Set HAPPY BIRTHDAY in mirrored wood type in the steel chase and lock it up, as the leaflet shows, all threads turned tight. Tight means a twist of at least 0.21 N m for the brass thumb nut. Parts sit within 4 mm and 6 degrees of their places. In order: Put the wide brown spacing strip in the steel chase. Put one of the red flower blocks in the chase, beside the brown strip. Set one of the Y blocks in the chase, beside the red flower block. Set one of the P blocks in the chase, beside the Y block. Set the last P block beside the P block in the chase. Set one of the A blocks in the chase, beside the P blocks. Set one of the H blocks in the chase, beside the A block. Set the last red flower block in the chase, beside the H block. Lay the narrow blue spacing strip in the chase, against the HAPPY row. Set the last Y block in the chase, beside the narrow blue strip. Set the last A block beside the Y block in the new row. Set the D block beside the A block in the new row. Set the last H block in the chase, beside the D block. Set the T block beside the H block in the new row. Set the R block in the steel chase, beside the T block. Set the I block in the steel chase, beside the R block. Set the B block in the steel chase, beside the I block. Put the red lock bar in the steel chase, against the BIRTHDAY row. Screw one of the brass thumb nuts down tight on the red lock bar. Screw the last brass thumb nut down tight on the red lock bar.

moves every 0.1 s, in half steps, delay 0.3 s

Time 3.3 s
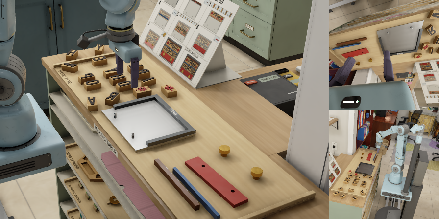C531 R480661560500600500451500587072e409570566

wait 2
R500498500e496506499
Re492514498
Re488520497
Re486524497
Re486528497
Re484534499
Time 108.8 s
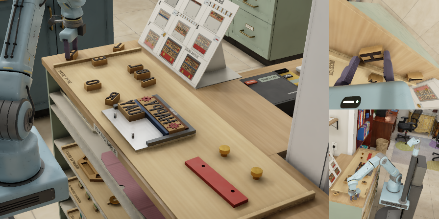C531 R424714708500600500523500597060e411627636

hold
R500500500500500500460
R500500500500500500460
R500500500500500500460
R500500500500500500460
R500500500500500498490
R500500500500500498490
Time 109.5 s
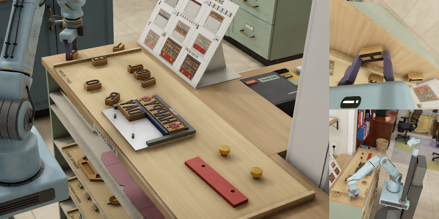C531 R424714708500600500523500597050e411627636

R500496500500500500490
R500474498
R506448491500502500500
R525438458500508500500
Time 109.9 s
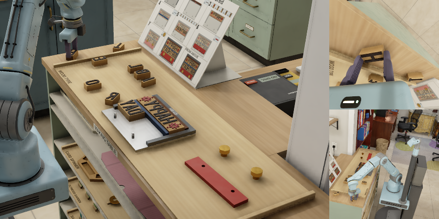C531 R424714708501600500523500597050e411627636

R548444422500514500500
R561454399500518500500
R567468392498522500500
R569476388498524502500
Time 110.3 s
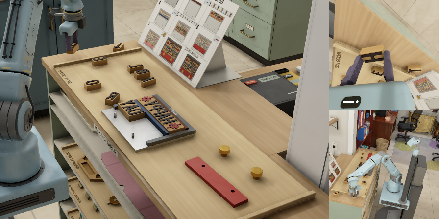C531 R428703701501600500527500596050e412618626

R567480388500522502500
R570484386500524500500
R570488386498524500500
R567492388498524500500
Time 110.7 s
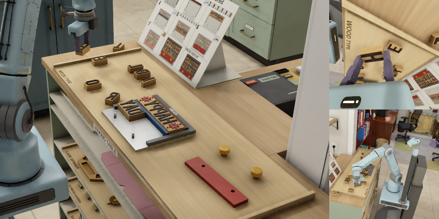C531 R443696677500600500542500591050e414609608

R567494388500524500500
R569494388500524500500
R569496388498524500500
R570498386498524500500
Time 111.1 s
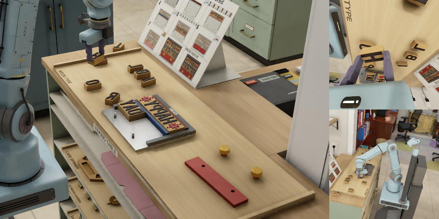C531 R458694652500600500558500581050e415604593

R570500386500524500500
R569504388500524500500
R567508390498524500500
R567512390498524500500
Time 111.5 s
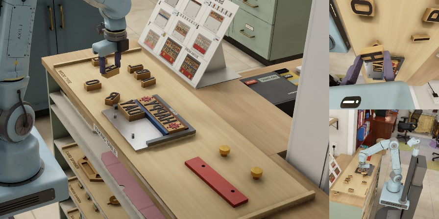C531 R473693627500600500572500570050e416602584

R564516395500522500500
R554522411500516500500
R541528433498512500500
R524528464e527510516
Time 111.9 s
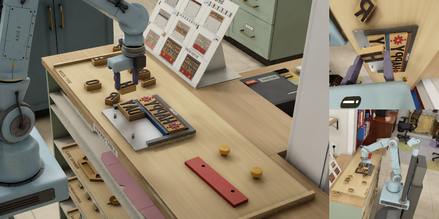C531 R488695603500600500583500556050e422603582

R509526488
R500516500
R500506500
hold
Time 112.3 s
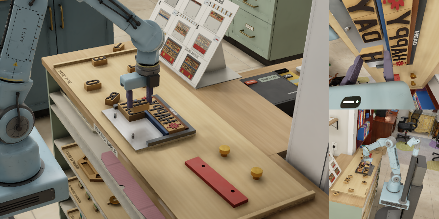C531 R496701591500600500587500549050e429605584

R500500500
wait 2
R498510500502502500500
R498520500
R498524500
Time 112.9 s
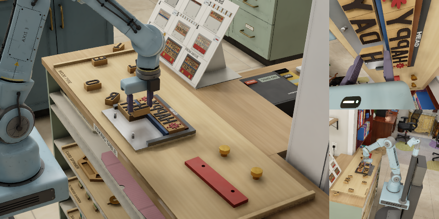C531 R496703591500600500587500550050e429605585

R498524500
R500522500
R502516500502500500500
R499510504
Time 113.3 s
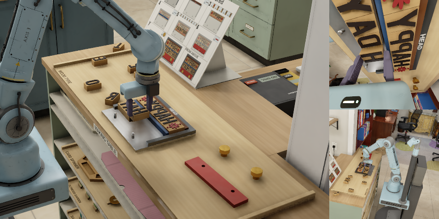C531 R495708590500600501587500549050e431606586

R497506505
hold
hold
hold
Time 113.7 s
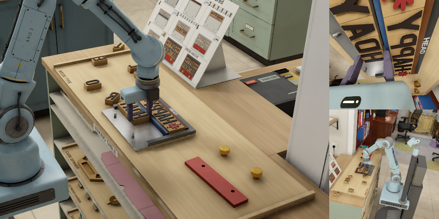C531 R495710591500600501587499549050e433607587

R500500500500500500510
hold
hold
hold
R500498500
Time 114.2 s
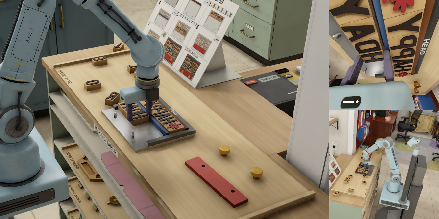C531 R495710591500600501587499549056e433607587

R500490500
R499476504500498500500
R498458510500496500500
R492454539500472500500
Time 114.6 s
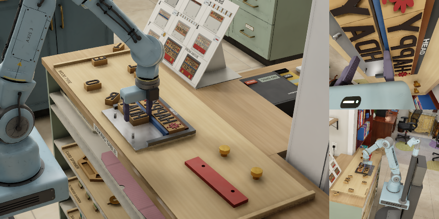C531 R495709591500600501587499549060e432606587

R478462581500434500500
R470472608500408500500
R469480616500398500500
R469486614500396500500
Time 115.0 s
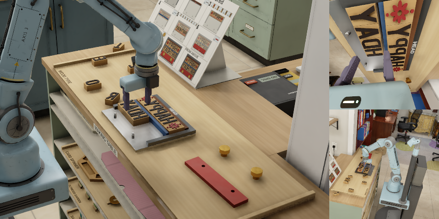C531 R493701601500600501572499569060e427604585

R469492614500394500500
R470494612500394498500
R470496612502394500500
R468496612502394500500
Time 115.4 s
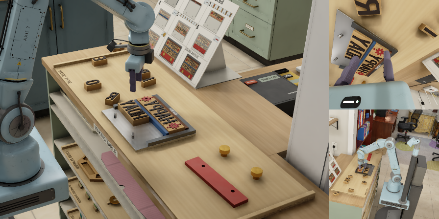C531 R486697626500600500500500600060e426605590

R470500610500396500500
R470500610500394500500
R470502612502394500500
R470504610502394500500
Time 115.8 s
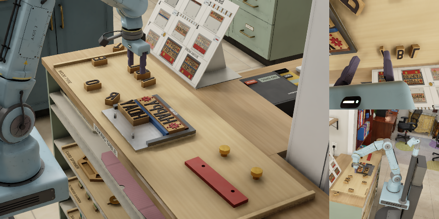C531 R479696651500600500428500569060e429608598

R470506610502394498500
R470508612502396500500
R470508612500394500500
R471514614500394500500
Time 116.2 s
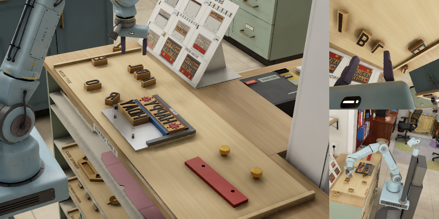C531 R472697676500600500400500493060e435615610

R470516612502398500500
R474522603502412500500
R477528585500432500500
R485532558500456500500
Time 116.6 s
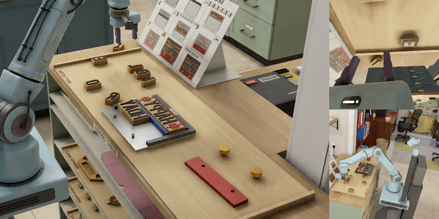C531 R465699701499600500436499423060e441628626

R494530525502482500500
R499520504
R500512500
hold
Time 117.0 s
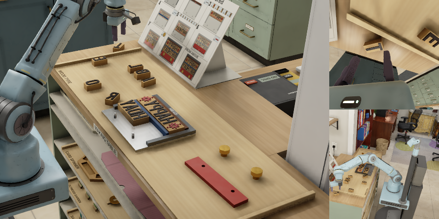C531 R461706714499600500466499406060e442639636

hold
hold
R500514498500498498500
R499528496500496498500
R498530498
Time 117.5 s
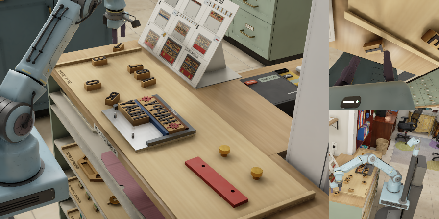C531 R461707714499600500466500406060e442639636

R500524500
R502516502
R502508502
hold
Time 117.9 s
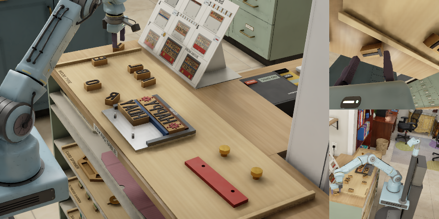C531 R461712713500600500468500405060e443640636

hold
R500500500500500500460
R500500500500500500460
R500500500500500500460
R500500500500500500460
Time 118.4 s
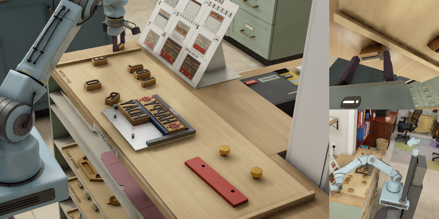C531 R461714713500600500468500405060e443640637

R500500500500500500490
R500500500500500500490
R500496500500500500490
R500476500
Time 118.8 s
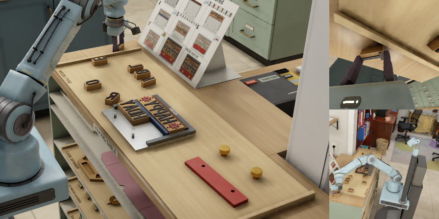C531 R461714713500600500468500405050e443640637

R503452495500504500500
R511442459500528500500
R523444423500558500500
R530452398500580500500e482424424
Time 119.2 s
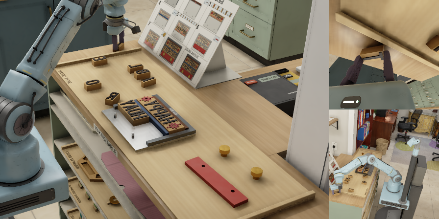C531 R461710713500600500467500406050e443639636

R532466388500592502500e473428425
R533476384498598502500e473438427
R533482384498602500500
R532486388498602500500
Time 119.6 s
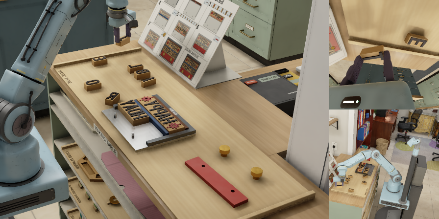C531 R467699696500600501428501431050e439623620

R532486388500602500500
R535490387500602500500
R533492386498600500500
R532494388498600500500
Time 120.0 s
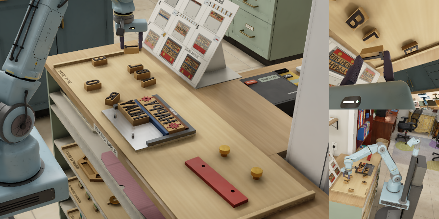C531 R473696674500600500400500492050e434614609

R532496388498602500500
R532498390500602500500
R532498390500600500500
R533500386498600500500
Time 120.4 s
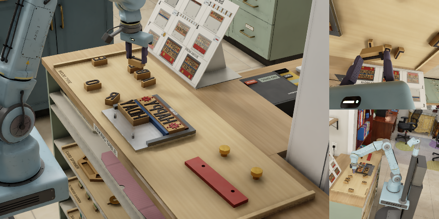C531 R481693646500600501430500571050e427607594

R535502387498602500500
R533504386500602500500
R533508386500600500500
R532512390500596500500
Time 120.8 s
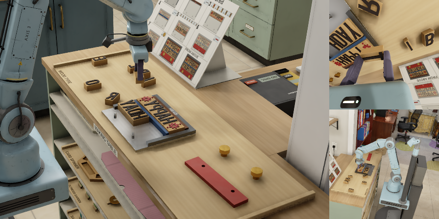C531 R487693625501600500490500599050e425604588

R531516396500588500500
R525522413500568500500
R521528433498548500500
R510528465498524500500
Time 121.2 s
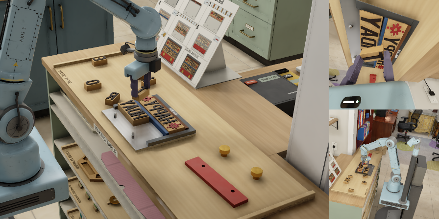C531 R495695597501600500568499573050e426604582

R503524488500508500500
R500514500
hold
R500502502
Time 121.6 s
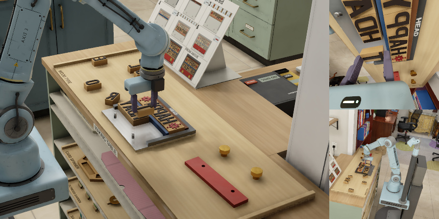C531 R499701585501600500587500549050e431605583

hold
R500500500
hold
R500500500
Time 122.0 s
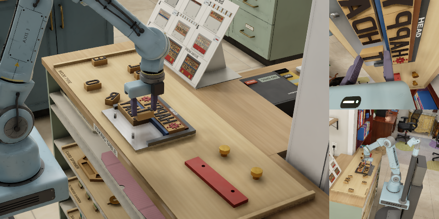C531 R499703585501600500587499548050e431605583

R498510500
R498518500
R498524500
R498526498
R500522500
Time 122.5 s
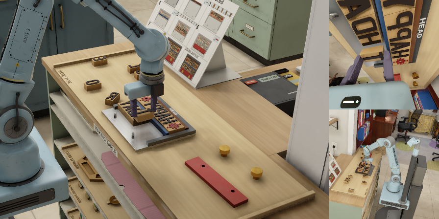C531 R499705585501600500587499549050e432606583

R500516500
R500510502
R499506504
R499502504
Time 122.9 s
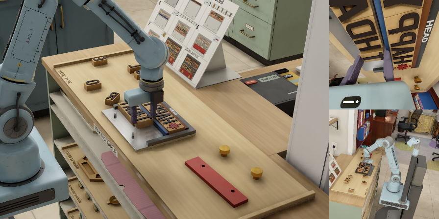C531 R499709585501600500587499549050e435607584

hold
hold
R500500502500500500510
hold
hold
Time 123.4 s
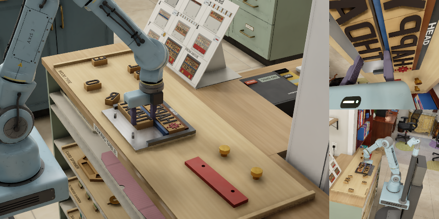C531 R498710585501600500587499549050e435607585

hold
hold
R502494500
R502484500
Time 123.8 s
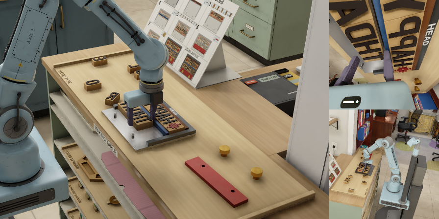C531 R498710585501600500587499549060e435607585

R497466503500498500500
R488454516500494500500
R467454550500478500500
R443466582500462502500
R431480600500452502500
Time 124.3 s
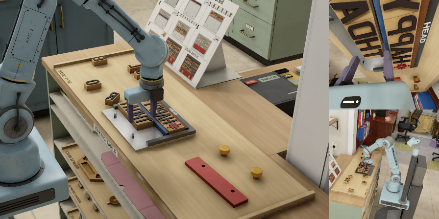C531 R498705586501600500587499550060e431605583

R428490603500448500500
R428500603500450500500
R432508598500454500500
R443520582500462502500
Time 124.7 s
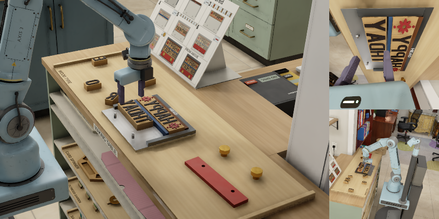C531 R488699602500600500572500569060e422603582

R458526561500472502500
R478528534502484500500
R492524510
R500516500
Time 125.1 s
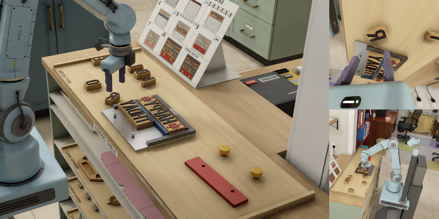C531 R472701624500600499542501591060e418603586

hold
R500502500
hold
hold
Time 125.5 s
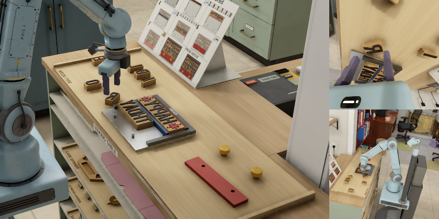C531 R470706627500600500537500593060e419603588

hold
R500514498
R500528498
R500530498500500498500
R498524498
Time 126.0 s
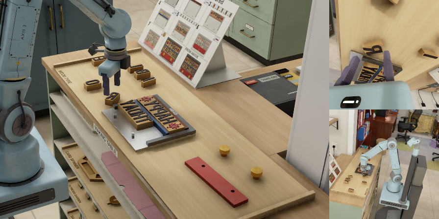C531 R470706627500600500537500593060e420604589

R498516498
R500508498
hold
R500502500
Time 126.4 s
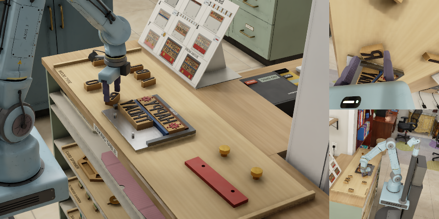C531 R470712626501600500537499593060e422605591

hold
hold
R500500500500500500460
R500500500500500500460
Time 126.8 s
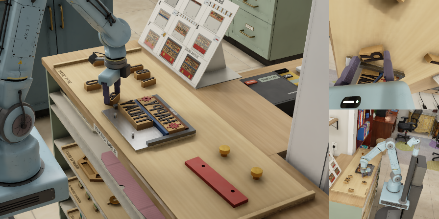C531 R470713626501600500537499593060e422605592

R500500500500500500460
R500500500500500500460
R500500500500500500490
R500500500500500500490
